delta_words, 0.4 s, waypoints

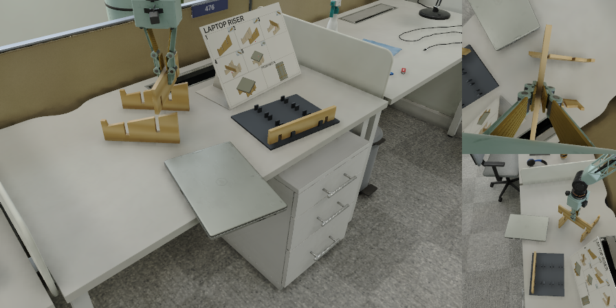R -199 534 1098, 2 100 -1, -99 2 11, 11. Camera 718, 0 61 79, 100 0 0

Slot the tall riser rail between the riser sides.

R left 20 down 19 away 6 ccw 3 tipleft 1 close 11
